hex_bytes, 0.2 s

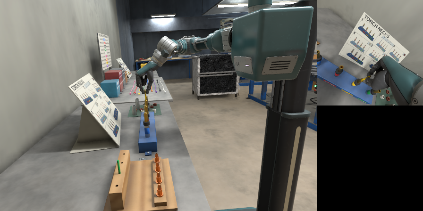R -74 189 875, -4 100 -1, -100 -4 -6, 0, tips 14 37 124, 16 54 126, 6 44 70, -10 41 62, -22 40 56. Base. Camera 1180, -2 29 96, 100 5 0

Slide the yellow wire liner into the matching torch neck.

7FC7F98C98078047FFFFF800800800800800800800800800800800800800800800800800800
